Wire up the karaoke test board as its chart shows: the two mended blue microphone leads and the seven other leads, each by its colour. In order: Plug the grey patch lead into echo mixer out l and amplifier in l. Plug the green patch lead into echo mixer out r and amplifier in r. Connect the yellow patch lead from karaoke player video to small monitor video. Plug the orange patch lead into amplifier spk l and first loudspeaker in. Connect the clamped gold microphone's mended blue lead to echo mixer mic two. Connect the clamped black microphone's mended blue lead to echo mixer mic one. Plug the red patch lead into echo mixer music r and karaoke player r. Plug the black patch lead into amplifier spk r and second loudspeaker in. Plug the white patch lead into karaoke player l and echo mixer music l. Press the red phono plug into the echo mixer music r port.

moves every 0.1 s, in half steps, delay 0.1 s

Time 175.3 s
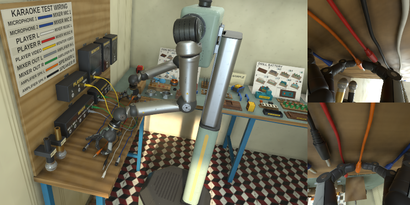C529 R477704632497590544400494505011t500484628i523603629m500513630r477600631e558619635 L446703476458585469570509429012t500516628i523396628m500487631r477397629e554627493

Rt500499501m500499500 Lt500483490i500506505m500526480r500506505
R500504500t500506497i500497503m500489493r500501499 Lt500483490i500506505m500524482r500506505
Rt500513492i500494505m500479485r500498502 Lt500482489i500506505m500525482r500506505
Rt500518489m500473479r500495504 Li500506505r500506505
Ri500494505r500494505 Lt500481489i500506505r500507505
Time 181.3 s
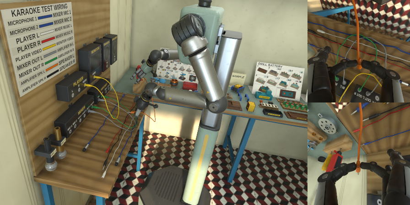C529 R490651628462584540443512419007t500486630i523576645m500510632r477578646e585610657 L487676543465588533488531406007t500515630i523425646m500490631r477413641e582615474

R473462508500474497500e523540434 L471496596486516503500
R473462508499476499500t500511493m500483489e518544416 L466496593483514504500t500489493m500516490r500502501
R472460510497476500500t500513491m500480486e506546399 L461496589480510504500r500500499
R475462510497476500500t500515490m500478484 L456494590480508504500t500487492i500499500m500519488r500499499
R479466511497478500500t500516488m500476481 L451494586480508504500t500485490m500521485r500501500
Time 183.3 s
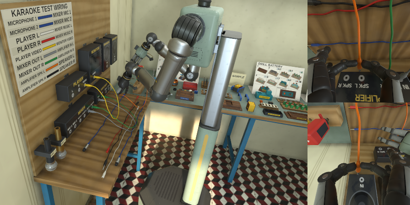C529 R475632634451586512485506401007t500486630i523576645m500510632r477577646e576628600 L454675592465593513467501406007t500515630i523424646m500490631r477423646e519624509

L486488501504492504500
L483486501506492505500
L482490502503492506500
L482494502502494504500e499496516
L480498501
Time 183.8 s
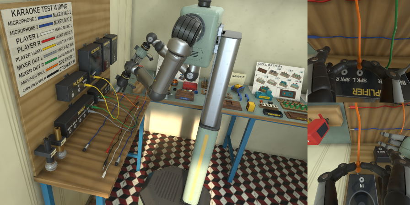C529 R475632634451586512485506401007t500486630i523576645m500510632r477577646e576628600 L450672593460591514473503404007t500515630i523424645m500490631r477423646e516623510

R501498499 L482502502
L482502502501500501500
L482498502
L483498501
L483498501
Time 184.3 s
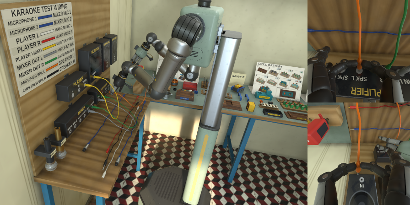C529 R475632634451586512485506401007t500486630i523576645m500510632r477577646e576628600 L444673594459590514475503403007t500515630i523424645m500490631r477423646e517623513

L480498501t500489493i500499500m500516489r500499499
L479498502t500487492m500519487
R500498497499500499500 L482500502t500486491i500499500m500521485
L479496502t500484489m500523482
L475494501t500482488m500526480
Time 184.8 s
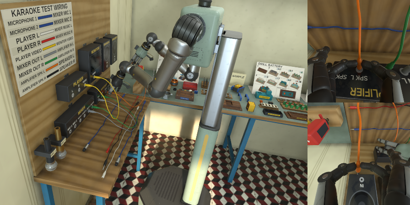C529 R476632634451586512485505401007t500486630i523576645m500510632r477577646e576628600 L441673594459590514474503403007t500515630i523423645m500490631r477422645e516622516

L475494501t500481486m500528477
L483494501
Lm500528478
hold
hold
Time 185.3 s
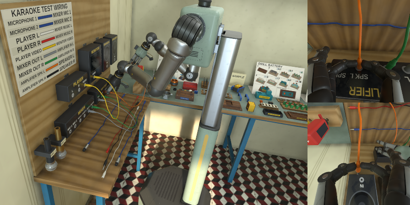C529 R475632634451587512485505401007t500486630i523576645m500510632r477577646e575628599 L438673595459590514475503403007t500514630i523422645m500490631r477422645e515621517

hold
hold
hold
hold
hold
L493494499
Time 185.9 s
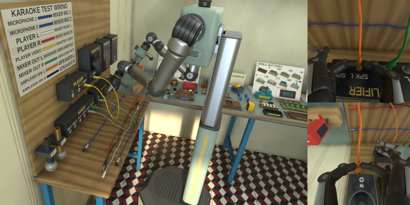C529 R475632634451587512485505401007t500486630i523576645m500510632r477577646e575628599 L438673595459590514475503403007t500515630i523422645m500490631r477422645e515621517

L497496497t500485490m500522484
L500496497t500495497m500509496
R501498499 L501498499t500501500m500501500
L503498497m500499500
Lt500501500
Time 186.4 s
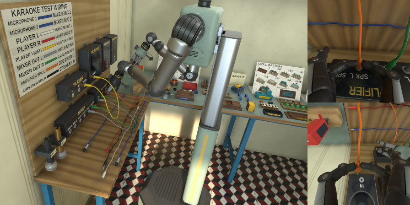C529 R475632634451587512485505401007t500486630i523576645m500510632r477577646e575628599 L438673595459590514475503403007t500515630i523422645m500490631r477422645e515621517

Lt500501500m500499500
L501498499t500504500m500497500
L507490498t500507500i500492496m500492499r500492496
L515480495t500505499i500486492m500492499r500486493
L528474493t500501499i500486492m500496499r500486492
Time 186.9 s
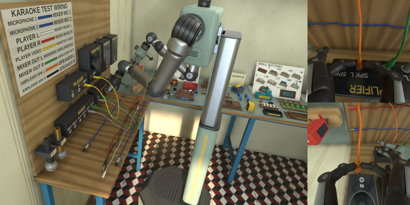C529 R475632634451587512485505401007t500486630i523576645m500510632r477577646e575628599 L439672595459590514474503403018t500520630i523419644m500484631r477418643e515621516

L542472490i500487491r500487491
L562482486i500489492m500501500r500488491
R501498496 L577492484i500491493
R499498486 L588498481i500494495r500494496
R496498475 L591500475501496499500i500496497
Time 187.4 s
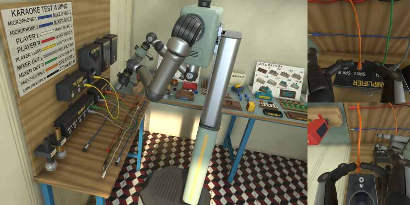C529 R475632633451587512485505401007t500486630i523576645m500510632r477577646e575628599 L455667592459590514474504403020t500520629i523400631m500482630r477399631e513623506

R494500459 L578500460507488495500
R492498444 L556498442511478494500
R488498427 L537496428512472492500r500498498
R487498414t500512492i500501500m500482488r500501500 L519494423511470491500e486492444
R485498404t500514490m500479485 L515496413507470493500e469482436
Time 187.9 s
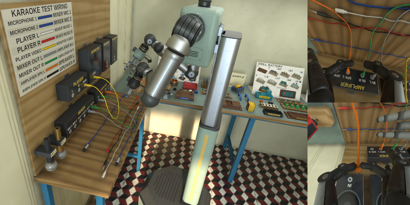C529 R473632618452587513485506401007t500486630i523576645m500510632r477577646e578628610 L471667577460590515492513401020t500520629i523397629m500482630r477399631e508622490

R482498402t500516489m500477483 L513496409500472494500e446466429
R472498409499498499500t500517488m500474480 L510496409493476496500e428450436
R464498426497498494500t500519486m500472477 L508496415487482499500
R454494458497498489500m500471476 L504496428483488501500
R449492491497500486500t500517488i500499500m500475481r500499500 L502494442483492501500
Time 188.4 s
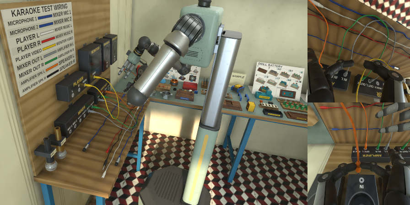C529 R465632596454588512485506401007t500486630i523577645m500510632r477578645e565625620 L474666553460592503514509401020t500520629i523397629m500482630r477399631e493612472

R458494505497500489500t500514490m500479485 L503494459486496501500
R472496507498500493500t500511493i500498501m500484490r500498500 L503496473490498502500
R487496505t500510493 L502498489494498500500
Ri500501500r500501500
L504498501
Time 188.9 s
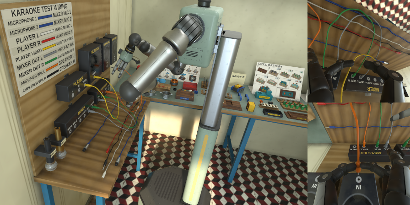C529 R456631596461592511486505401007t500486630i523576646m500510632r477576646e553623612 L473666545460591494517500401020t500520629i523397629m500482630r477399631e485604468

hold
hold
hold
hold
R504500501 L503498503
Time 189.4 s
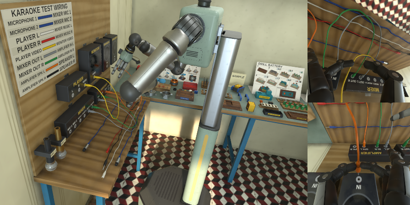C529 R456631596461591511486505401007t500486630i523577646m500510632r477577646e553623612 L473666545460592493517500401020t500520629i523397629m500482630r477399631e486604468

hold
R503498503
hold
hold
hold
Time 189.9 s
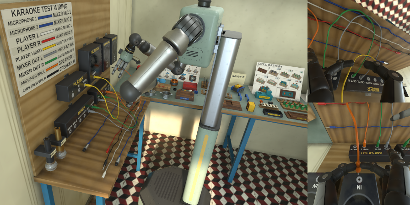C529 R456631597461591511486505401007t500486630i523577646m500510632r477577646e553624612 L474666545460592493517500401020t500520629i523397629m500482630r477399631e485604468

hold
R494492500500498497500
R485486502501494496500
R478486504501494496500
R476488505503496497500
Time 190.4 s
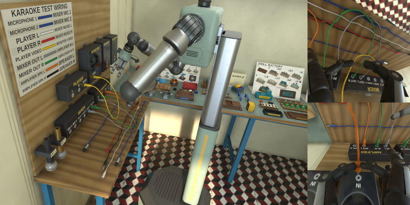C529 R453630597463592510488506401007t500486630i523577646m500510632r477577646e551623610 L474666545460592493517500401020t500520629i523397629m500482630r477399631e485604468

R480496504
R483500504
R486500503
R486500503
R485500505
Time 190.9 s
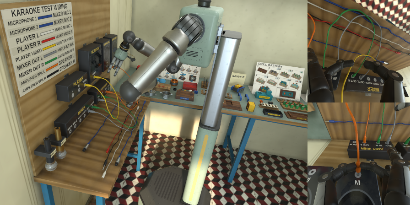C529 R448629598464593511490507401007t500486630i523577646m500510632r477577646e545621609 L474666545460592493517500401020t500520629i523397629m500482630r477399631e485604468

R485498505
R485498505
R482498505t500512492m500482487
R483500504t500514491m500479485
R482498505t500515490m500477483
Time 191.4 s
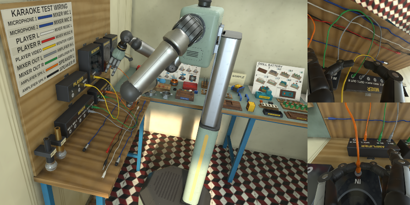C529 R444629599464593511490508401007t500486630i523577646m500510632r477577646e542619609 L474665545460591493517500401020t500520629i523397629m500482630r477399631e486604468

R480498506t500517488m500474481
R479498505t500519486m500472478
R483496504m500471477
R486496503
R486494503499500501500
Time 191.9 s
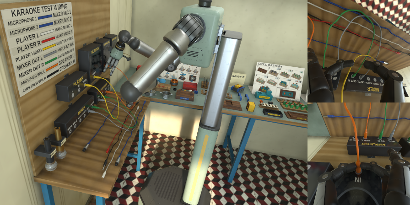C529 R441629599464593511490508401007t500486630i523577646m500510631r477577646e539618609 L474666545460591493517500401020t500520629i523397629m500482630r477399631e486605469

hold
hold
hold
hold
R492496503 L505502491500498500500t500502500m500498500
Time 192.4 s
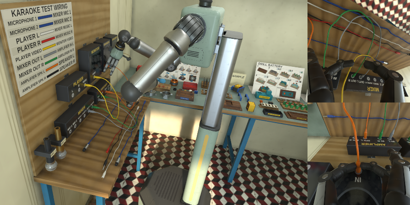C529 R441629599464593510490507401007t500486630i523577646m500510631r477577646e539618608 L474665545460591493517500401020t500520629i523397629m500482630r477399631e486605469

R494496503t500515490m500477484 L513504480500496503500t500504500m500496500
R497498500t500505497m500491496 L524508468500492503500e481478485
R500498500t500499500m500499500 L534510458500490503500e481474482
R501498501m500501500 L543512444500488503500e481468474
Rt500499500 L548516430502484504500e479464473
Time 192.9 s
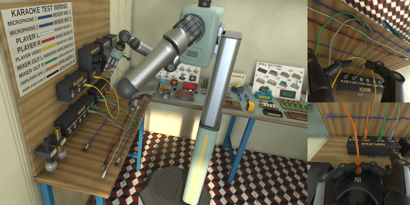C529 R441629599464593510490507401008t500485630i523577646m500510631r477577646e540618609 L480668537458591491523501403027t500523629i523397629m500478630r477399631e482600465

Rt500499500m500501500 L542520419502480504500e483462468
R503498500t500496500m500503500 L532522410500476506500e497466453
R510490498t500493500i500509496m500508500r500508496 L519524406502474507500e510468439
R520480496t500493499i500514492m500508499r500514492 L510526403502474507500e521472433
R535478494500500503500t500497499i500517489m500504499r500514492 L505526404502474507500
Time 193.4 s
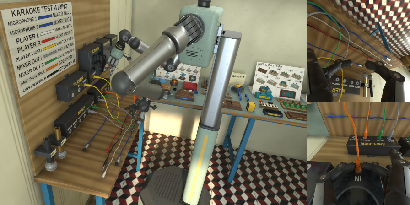C529 R442628599464593510490507401018t500481630i523582644m500516631r477581644e540618609 L487674513456588484542505410028t500524629i523397629m500478630r477399631e479590454

R552484494500500506500t500500499i500516489r500513491 L503526402502474507500
R569502490502500510500t500502500r500512491 L495526411503474506500
R577520490503500511500i500507494r500510492 L488524421503476506500
R572524493502502510500i500504497 L483520441502482504500
R557520498499504507500 L476512470500490503500e584508444
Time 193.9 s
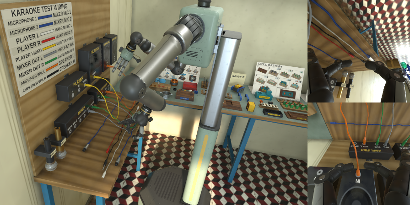C529 R458628596457589512489508401021t500480629i523600631m500519631r477600631e553624612 L485682488456587476562509422028t500524629i523397629m500478630r477399631e490585437

R547518499499506504500m500499500 L471510479500496503500e570502459
R543518501500506506500 L467510483500496503500e564504469
R548522506500510506500 L466510487e559508478
R559526516497520503500 L455510499501498501500e552514488
R566528523496526502500 L449510505e554528498
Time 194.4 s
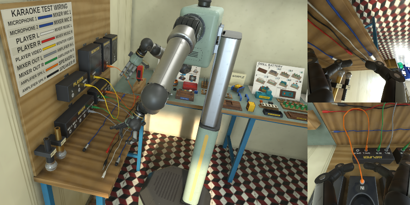C529 R471634597453587516480507402020t500480629i523602629m500518631r477602630e567625625 L475686483456586473566510425028t500524629i523397629m500478630r477399631e510587426

R563528529496530502500 L444510508e551538509
R561532534496534502500 L437512507e542542519
R555532537496534502500 L432512506e528542526
R551532536494536500500 L434512507e518540530
R547532535493536502500 L434512507e507538534
